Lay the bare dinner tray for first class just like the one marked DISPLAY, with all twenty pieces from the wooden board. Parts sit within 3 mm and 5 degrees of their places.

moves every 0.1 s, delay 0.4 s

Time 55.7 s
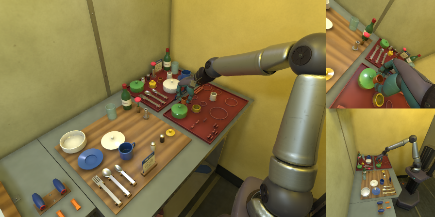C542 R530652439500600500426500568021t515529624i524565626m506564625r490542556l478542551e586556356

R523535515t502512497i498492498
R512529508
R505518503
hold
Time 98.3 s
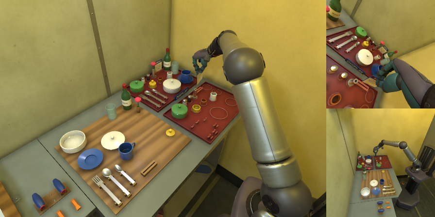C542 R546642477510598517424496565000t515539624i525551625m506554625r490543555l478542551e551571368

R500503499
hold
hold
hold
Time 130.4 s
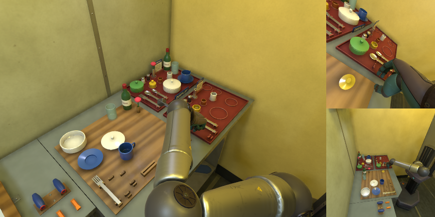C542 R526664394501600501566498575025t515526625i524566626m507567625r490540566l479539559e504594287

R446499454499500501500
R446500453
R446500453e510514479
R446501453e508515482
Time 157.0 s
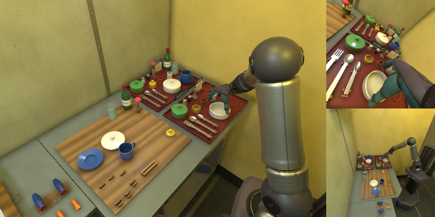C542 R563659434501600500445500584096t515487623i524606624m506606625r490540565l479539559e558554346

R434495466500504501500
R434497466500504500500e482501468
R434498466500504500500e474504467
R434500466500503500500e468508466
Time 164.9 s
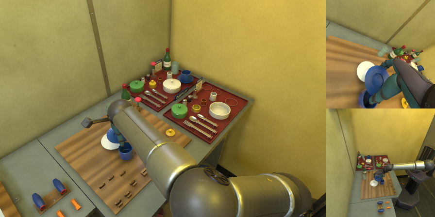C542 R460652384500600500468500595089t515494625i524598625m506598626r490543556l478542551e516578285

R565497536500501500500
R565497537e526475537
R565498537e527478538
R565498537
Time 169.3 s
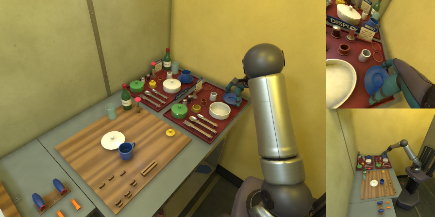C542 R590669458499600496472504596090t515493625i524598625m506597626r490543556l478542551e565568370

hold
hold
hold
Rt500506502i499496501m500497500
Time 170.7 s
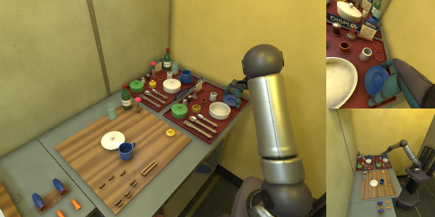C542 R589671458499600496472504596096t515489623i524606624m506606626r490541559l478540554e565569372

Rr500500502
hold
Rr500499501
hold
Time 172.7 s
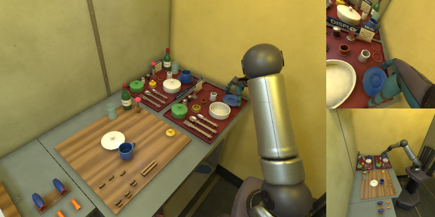C542 R590667458499600496472504596096t515488623i524606624m506606625r490540566l479539559e564568370

hold
Rt500502501i499497501m500498500
R497495497t500514501i499485501m500488500
R493490494500501500500t500511501m500487500
R482486486t500508501i500495500m500500501
R471485478500502500500t500503500m500500501r500500499
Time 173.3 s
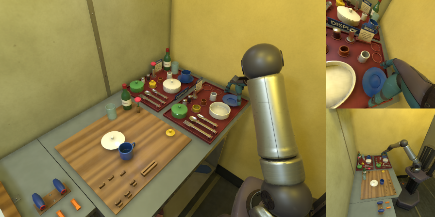C542 R589666458499600496472504596096t515489623i524606624m506606625r490540566l479539559e564568370

R457486470501502500500t500497499i500499500m500495500r499500500
R448488464501503500500t500500499m500497499
R442491459501503500500m500496499r500500501
R440492457500503500500t500502500e478479450
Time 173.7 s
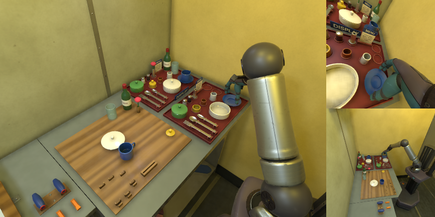C542 R586664456499600496472504596080t515500625i523594626m506598626r490540566l479539559e562566367

R439493457500503500500t500502500i500498500e478483450
R438494457500504500500t500508500i500495500m500496500r500500498l500501499
R438494457t500501500i500499500m500498500r500500499l500501500
R439495457501503500500i500502500m500501500r500500501l500500501
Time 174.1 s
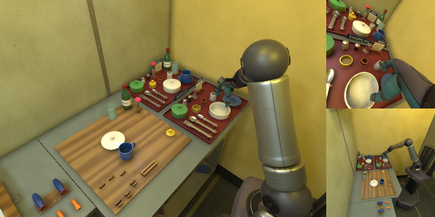C542 R570660445499600497476503597077t515500625i523592625m506593625r490540566l479539559e557559355

R439495457501503500500m500502500r500500501
R439496457501503500500
R438495457500504500500e462509446
R438495457500503500500e457515443
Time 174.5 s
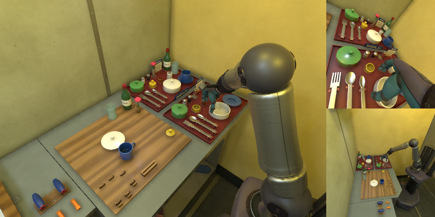C542 R550658431499600497479503598070t515504625i523589625m506590625r490540565l479539559e550554339

R437496457500503500500e456522440
R437496457501503500500e459527438
R437496457501503500500
R438496457501503500500
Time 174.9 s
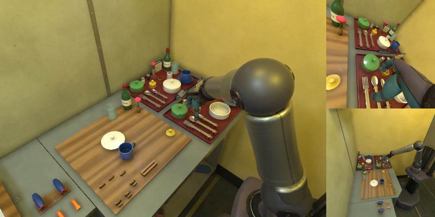C542 R528657416499600498484502599074t515502625i523591625m506591625r490540566l479539560e538555318

R438496457500503500500
R439497457500504500500
R438497457500504500500
R439498457501504500500
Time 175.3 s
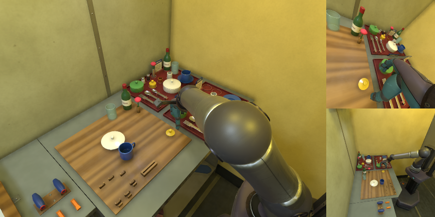C542 R511656404500600499487501599074t515502625i523591625m506591625r490540566l479539560e528561303

R439499458e485542459
R441501459500503500500
R446502463500503500500
R453504467
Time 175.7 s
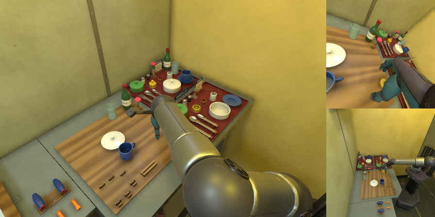C542 R491655391500600499491501600074t515502625i523591625m506591625r490540566l479539560e520573285

R465506475500502500500
R477507483
R488505491
hold
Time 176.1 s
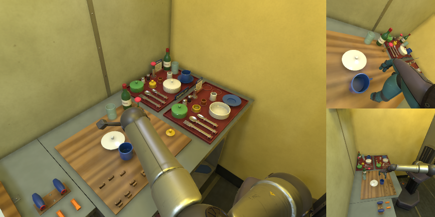C542 R472655378500600500494500600074t515502625i523591625m506591625r490540566l479539560e515586273

hold
hold
hold
hold
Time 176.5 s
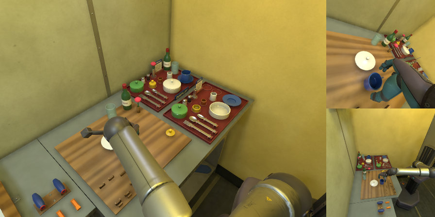C542 R464657372501600500496500600074t515502625i523591625m506591625r490540566l479539560e513592270

hold
R502500502
R502500503
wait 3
R501506500500501501500t500503500i500496500m500495500
R501513500i500495500
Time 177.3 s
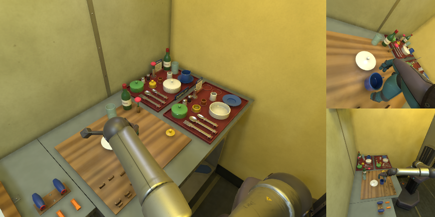C542 R464658372500600500496500600074t515502625i523591625m506591625r490540566l479539560e513592270

R501518500t500503500m500495500
R501517500t500503500i500495500m500495500
R501511500t500503500i500495500m500495500
Rt499503500i500495500m500495500
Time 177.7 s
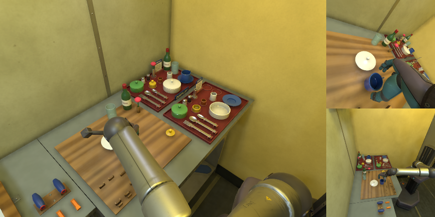C542 R464659373500600500496500600070t515504625i523589625m506589625r490540566l479539560e513593270

Rt499503500i501495500m500495500
Rt500503500i501495500m500495500
Rt500503500i500495500m500495500
Rt500504500i500495500m500495500
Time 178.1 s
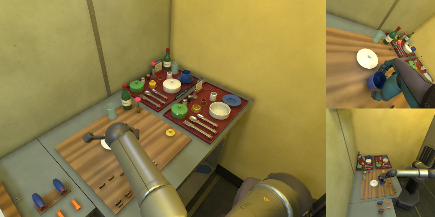C542 R464664372500600500497500600060t515507625i523583625m506582625r490540566l479539560e512595270

Rt500499500i500495500m500495500
Rt500503500i500499500m500499500
Rt501510499i499497499m500498499r500500498l500501498
R502499501t501516499i499496499m500496499r500500497l501500497
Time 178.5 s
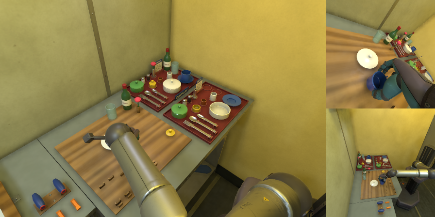C542 R464664372500600500497500600052t515510625i524577626m506577625r490540566l479539560e512595270

R504494502i499494499m500495498r500500497l501500497
R508488505t501516498i499491499m500492498r500500497l501501497e501497501
R518483512r500500497l501500497
R530480521r500500497l500500498
R544481531r500500497l500500498
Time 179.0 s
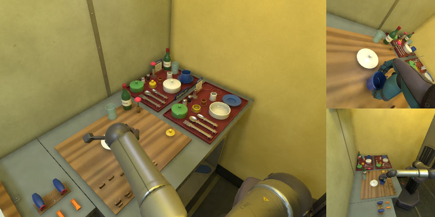C542 R464664372500600500497500600049t515511625i524576625m506576625r490540564l479539558e512595270

R555483537
R561487541r500501497l500501498
R563489542
R564491543500501499500e510468534
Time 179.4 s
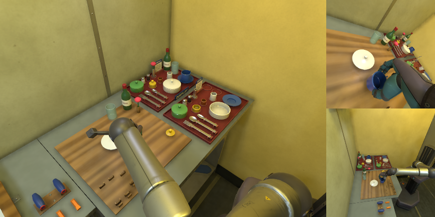C542 R468660375500600500497500600049t515512624i524576625m506575625r490540561l479539555e513592271

R565492543r499501499l500501499e511469538
R565492543e513469541
R565493543e517467545
R564493543t500515498r500502499e521467548
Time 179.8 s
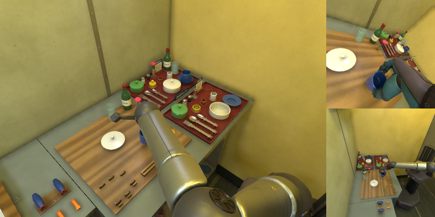C542 R486655388499600500497500600049t515512624i524576625m506575625r490541557l479541552e516580279

R564494543e524469551
R564495543e528471552
R565495543e530475553
R565495543e532478552
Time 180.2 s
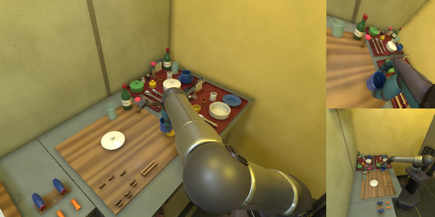C542 R508652403500600500497500600049t515512624i524576625m506575625r490541557l478542551e522567296

R565495543e532482551
R565496543e532486551
R564496542e531491550
R565497542e529495549
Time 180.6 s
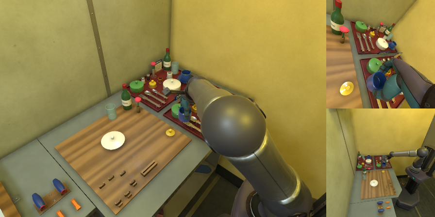C542 R526651415500600499497501600049t514511624i524575625m506575625r490543556l478542551e529560309

R565498542
R565499543
R565501543
R565504542t502516499
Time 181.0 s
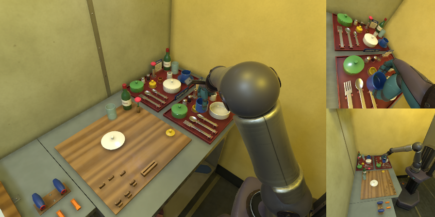C542 R546650429500600499497501600049t514511624i524575625m506575625r490543556l478542551e539555326

R563508541501501500500
R557515536e522519549
R548520530
R533523520
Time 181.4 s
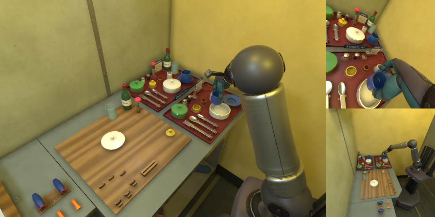C542 R566650443500600499497501600049t514511624i524575625m506575625r490543556l478542551e547556342

R520521512
R509515505
hold
hold
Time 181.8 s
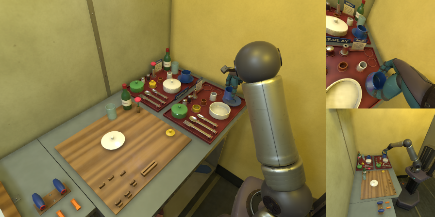C542 R584654456500600500498500600049t515511625i524575625m506575625r490543556l478542551e554561358

hold
hold
hold
hold
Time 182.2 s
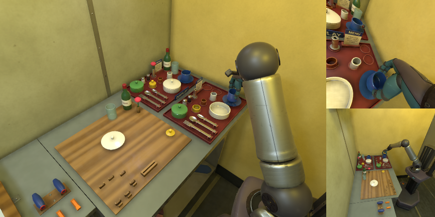C542 R589660459500600500498500600049t515511625i524575625m506575625r490543556l478542551e558564364

R500499498
R500499497
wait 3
R500500500500500501500
R501501501500500502500
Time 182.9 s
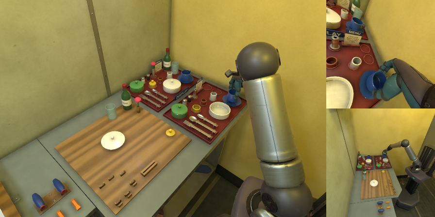C542 R589660459500600500498500600049t515511625i524575625m506575625r490543556l478542551e558564364

R501504501
R501507500
R501507499
R500506499
hold
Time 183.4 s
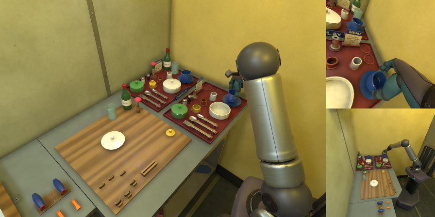C542 R589660459499600500498500600049t515511625i524575625m506575625r490543556l478542551e558564364

hold
hold
hold
hold
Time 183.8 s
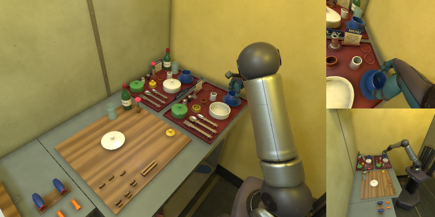C542 R589663459499600500498500600049t515511625i524575625m506575625r490543556l478542551e559565365

Rt500508499i500496499m500496499
Rt500499500i500499500m500499500
Rt500498500i500502500m500502500
Rt500496500i500504500m500505500
Rt500493500i500511500m500511500r500499502l500499502
Rt500495500r500497503l500499504
Rt501500500i500506500r500498506l500499503
Rt500503500i500501500r500499503l501498503
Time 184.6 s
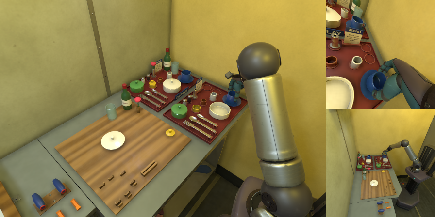C542 R589663459499600500498500600052t515509625i524576625m506576625r490543556l478542551e559565365

R500496499t500503500r500500502l501498503
R498490498r500500502l501499503
R489482497500498500500
R476475494500496500500r500500502l500500502
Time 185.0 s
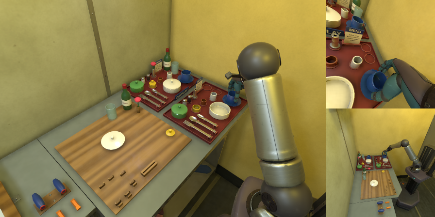C542 R589663459499600500498500600067t515504625i524586626m506586625r490540560l478540555e559565365

R460472491500493500500r500500502
R447472488500492500500r500500502
R436474486500490500500r500500502e477489469
R431476485500489500500
